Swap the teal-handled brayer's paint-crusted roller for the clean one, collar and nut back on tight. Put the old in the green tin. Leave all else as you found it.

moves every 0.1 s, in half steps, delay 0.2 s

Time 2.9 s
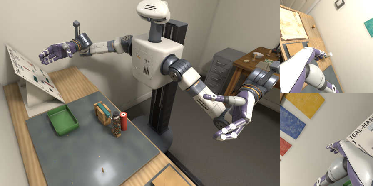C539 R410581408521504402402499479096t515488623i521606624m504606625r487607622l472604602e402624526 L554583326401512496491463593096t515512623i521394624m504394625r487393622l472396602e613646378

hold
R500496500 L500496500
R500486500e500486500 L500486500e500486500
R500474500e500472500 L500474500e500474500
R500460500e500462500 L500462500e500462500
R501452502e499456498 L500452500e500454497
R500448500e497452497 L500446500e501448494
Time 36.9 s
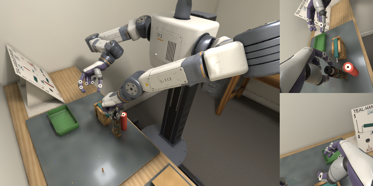C539 R448611388505571429400500492052t515513624i523580625m506580625r490540566l479539560e431597494 L477622363500600500590500457006t501469625i530440625m507456570r491460563l478461557e561531321

Lt513492499i494510496
Lt513492498
Lt513491497i494511495
Lt513489496
Lt513487495i495512494
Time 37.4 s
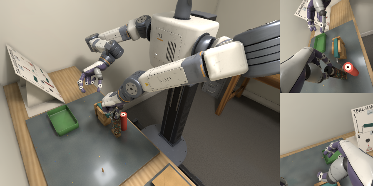C539 R448611388505571429400500492052t515513624i523580625m506580625r490540566l479539560e431597494 L477622363500600500590500457002t505466625i526442626m507456570r491460563l478461557e561531321

Li495513494
Lt511484495
hold
hold
Lt502501499i499497500
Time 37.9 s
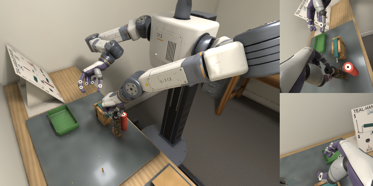C539 R448611388505571429400500492052t515513624i523580625m506580625r490540566l479539560e431597494 L477622363500600500590500457008t513471625i517439625m507456570r491460563l478461557e561531320

Lt501504499i499494500
Lt499503499
Lt494501500i505498500
Lt488497500i511502500
Lt485494500i514506500
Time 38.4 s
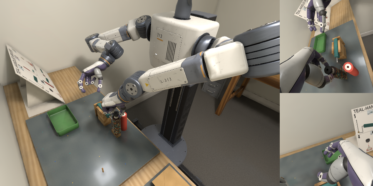C539 R448611388505571429400500492052t515513624i523580625m506580625r490540566l479539560e431597494 L477622363500600500590500457014t516474624i515434625m507456570r491460563l478461557e561531320

Lt490492500i510508500
Lt499490500i502510499
Lt508487499i495513497
Lt512485498i492515495
Lt513491499i493511496
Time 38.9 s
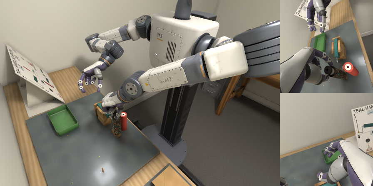C539 R448611388505571429400500492052t515513624i523580625m506580625r490540566l479539560e431597494 L477622363500600500590500457003t501467624i530442625m507456570r491460563l478461557e561531321

Lt513491498
Li494511495
Lt513488496
Li495512494
Lt512486495i495513494
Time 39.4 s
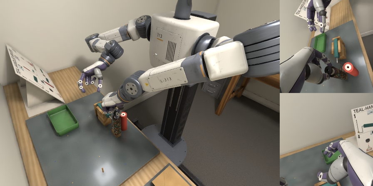C539 R448611388505571429400500492052t515513624i523580625m506580625r490540566l479539560e431597494 L477622363500600500590500457004t505467625i525442626m507456570r491460563l478461557e561531321

Lt511485495
Lt511484495i497514495
hold
Lt504501499i498498500
Lt502504499i498495500
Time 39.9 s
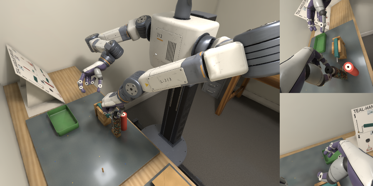C539 R448611388505571429400500492052t515513624i523580625m506580625r490540566l479539560e431597494 L477622363500600500590500457007t512470625i517439625m507456570r491460563l478461557e561531320

Lt501504500i499495500
Lt497503500i503497500
Lt490499500i509500500
Lt485495500i513505500
Lt487492500i512507500
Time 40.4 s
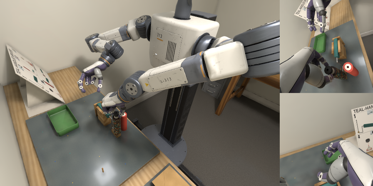C539 R448611388505571429400500492052t515513624i523580625m506580625r490540566l479539560e431597494 L477622363500600500590500457014t515474624i516434625m507456570r491460563l478461557e561531321

Lt495491500i505508499
Lt505488499i497511497
Lt511485498i493514496
Lt514490499
hold
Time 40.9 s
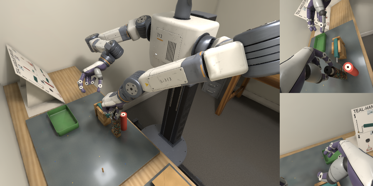C539 R448611388505571429400500492052t515513624i523580625m506580625r490540566l479539560e431597494 L477622363500600500590500457001t501465624i529443625m507456570r491460563l478461557e561531321

Lt513491498i495511495
Lt512489497i494511495
Lt511488495i493512494
Lt511486495
Lt510485494i495513494
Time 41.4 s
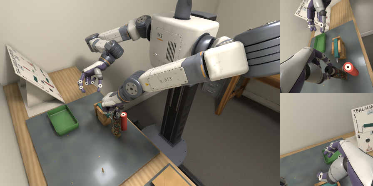C539 R448611388505571429400500492052t515513624i523580625m506580625r490540566l479539560e431597494 L477622363500600500590500457004t507468625i526442625m507456570r491460563l478461557e561531320

Lt509483494
Li498514495
Lt502483495
Lt501490497i500508498
Lt500500499i499498500
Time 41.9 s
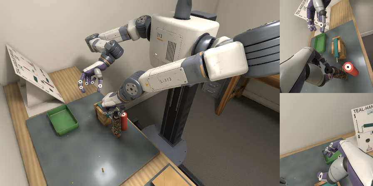C539 R448611388505571429400500492052t515513624i523580625m506580625r490540566l479539560e431597494 L477622363500600500590500457008t516470625i517439625m507456570r491460563l478461557e561531320

Lt501504499i499495500
hold
Lt500503500
hold
Lt499501500i501499500
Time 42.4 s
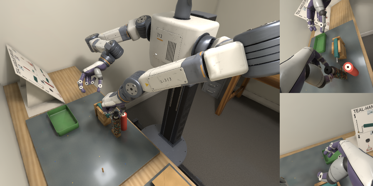C539 R448611388505571429400500492052t515513624i523580625m506580625r490540566l479539560e431597494 L477622363500600500590500457013t516473624i515435625m507456570r491460563l478461557e561531320

Lt500499500i500499500
Lt499499500m499500502r500500502l500500501
Ll500500502
hold
L500498500m500500502r499500502
L500496500500498503500m500500502l501500501
hold
L500498500
Lm500500501
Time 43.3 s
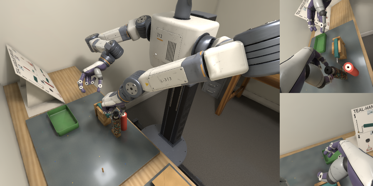C539 R448611388505571429400500492052t515513624i523580625m506580625r490540566l479539560e431597494 L477622363500600500590500457015t515474624i515433625m506456573r490460566l478461559e561531321

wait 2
Lt500496500i500504500
hold
Lt500496500i500504500
Lt500501500i500505500
hold
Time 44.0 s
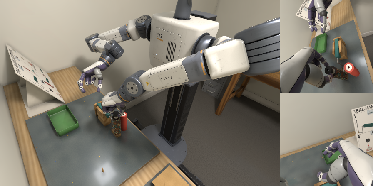C539 R448611388505571429400500492052t515513624i523580625m506580625r490540566l479539560e431597494 L477622363499600500591501458011t515472624i515435625m506456574r490460566l479461560e561530321

Lt500499500i500501500
Lt501493499i501505498m500500499r500499499l500500499
Lt501489498i501509497m500500497r500500497l500500497
Lt501488497i502511496
Lt501488497m500500497r500500497
Li502511497m500500497r500500497l501499498
Lm500500497l501499498
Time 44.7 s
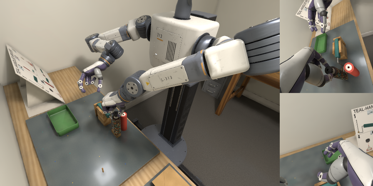C539 R448611388505571429400500492052t515513624i523580625m506580625r490540566l479539560e431597494 L477622363499600500591501458008t515470624i515438625m506456572r490460564l479461557e561530321

Lm500500497r500500497l501499498
Lm500500497r500499497l500500498
hold
Lm500500497r500499497l500500498
hold
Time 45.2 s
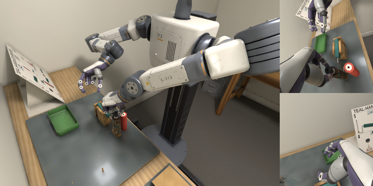C539 R448611388505571429400500492052t515513624i523580625m506580625r490540566l479539560e431597494 L477622363499600500591501458008t515470624i516438625m506456567r490460559l479460554e561530321

Lm500500497r500499498l500499498
hold
hold
Lm500499499r500499499l500499499
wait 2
Lt501491498i501509498m500500501r500500501l500500501
Lt500502500i500498500m500501502r500501502l500501502
Lt499505500i501495500m500501503r500501503
Lt495504500i505496500m500500503r500501503l501501502
Lt490500500i510500500m500500503
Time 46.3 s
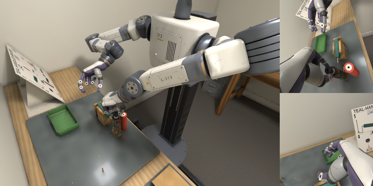C539 R448611388505571429400500492052t515513624i523580625m506580625r490540566l479539560e431597494 L477622363499600500591501458010t515472624i516437626m507456564r490458557l478458552e561530321

Lt487495500i513505500r500500502l501500502
Lt489493500i511507500m500500502
Lt496491500i504508499
Lt504489500i496511498r500500501l500500501
Lt510487498i493513496m500500501
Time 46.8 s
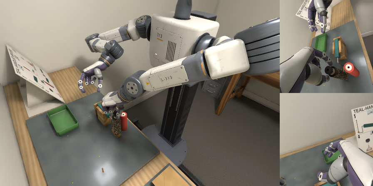C539 R448611388505571429400500492052t515513624i523580625m506580625r490540566l479539560e431597494 L477622363499600500591501458007t501470625i531440626m507456568r490459561l479459555e561530321

Lt511493499i494510497
Li495509497r500500501
Lt510493499i494508497m500500501
Lt511492498i494509496
Li493509495l500500501
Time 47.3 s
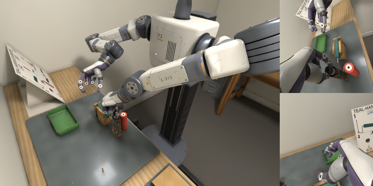C539 R448611388505571429400500492052t515513624i523580625m506580625r490540566l479539560e431597494 L477622363499600500591501458001t505466625i528443626m507456569r490459562l478459556e561530321

Lt512490496i494510495
Lt511489496i494510495
Lt511488496i496511496
hold
Lt504500500i498499500
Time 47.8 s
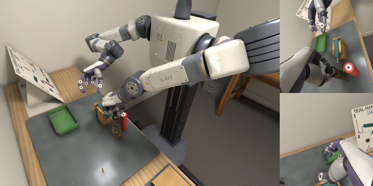C539 R448611388505571429400500492052t515513624i523580625m506580625r490540566l479539560e431597494 L477622363499600500591501458008t511470625i519439625m507456570r490459562l478459556e561530321

Lt502502499i498497500
Lt502504499i499495500
Lt498503500i501497500
Lt492500500i508499500
Lt486496500i513504500
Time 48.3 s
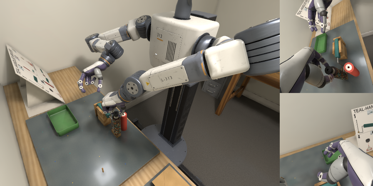C539 R448611388505571429400500492052t515513624i523580625m506580625r490540566l479539560e431597494 L477622363499600500591501458013t516474624i515435625m507456570r490459562l478459557e561530321

Lt486492500i514507500
Lt492492500i508508500
Lt501490499i500509498
Lt508488499i493512497
Lt510488498i492512496
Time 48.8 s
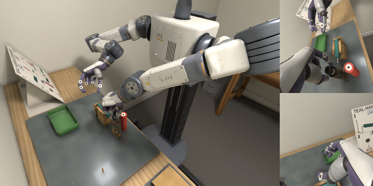C539 R448611388505571429400500492052t515513624i523580625m506580625r490540566l479539560e431597494 L477622363499600500591501458004t501468625i531442626m507456570r490459562l478459556e561530321

Lt511493500i494509497
Lt511493499
Lt512492498i495509496
Li494509495
Lt512491497i493510495
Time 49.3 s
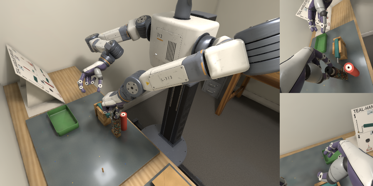C539 R448611388505571429400500492052t515513624i523580625m506580625r490540566l479539560e431597494 L477621363499600500591501458002t504466625i527443626m507456570r490459562l478459557e561530321

Lt512489496i494510495
Lt512488496i495511496
hold
Lt508486496
Lt503501500i499498500
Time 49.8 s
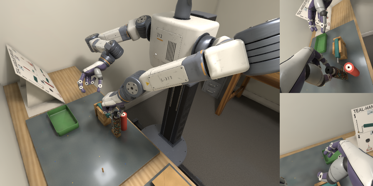C539 R448611388505571429400500492052t515513624i523580625m506580625r490540566l479539560e431597494 L477622363499600500591501458008t513470625i517439625m507456570r490459562l478459557e561530321

Lt502504500i499495500
Lt500504500i500495500
Lt494502500i505497500
Lt488498500i511502500
Lt485494500i514506500
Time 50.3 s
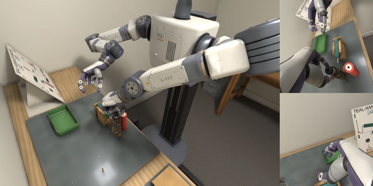C539 R448611388505571429400500492052t515513624i523580625m506580625r490540566l479539560e431597494 L477622363499600500591501458014t516474625i516434625m507456570r490459562l478459557e561530321

Lt489492500i510508500
Lt497491499i503509499
Lt506488499i496511498
Lt510487498i493513496
Lt511493499i494509497
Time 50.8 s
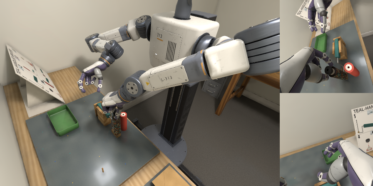C539 R448611388505571429400500492052t515513624i523580625m506580625r490540566l479539560e431597494 L477622363499600500591501458002t501466625i530443625m507456570r490459562l478459557e561530321

hold
Lt511493498i494509496
Lt511492498i494509496
Lt511491497i494509495
Lt511489496i494510495
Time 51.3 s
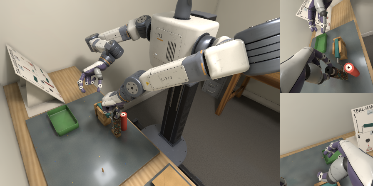C539 R448611388505571429400500492052t515513624i523580625m506580625r490540566l479539560e431597494 L477622363499600500591501458003t506467625i526442626m507456570r490459562l478459557e561530321

Lt510488496i495511496
Lt509487496i496511496
Li498512496
Lt502500500i497499500
Lt501503499i498496500
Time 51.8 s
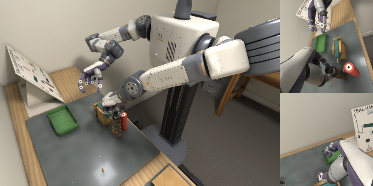C539 R448611388505571429400500492052t515513624i523580625m506580625r490540566l479539560e431597494 L477622363499600500591501458008t515471625i517439626m507456570r490459562l478459557e561530321

Lt500504499i499495500
Lt496503500i503496500
Lt490500500i509499500
Lt485495500i513504500
Lt487492500i513507500
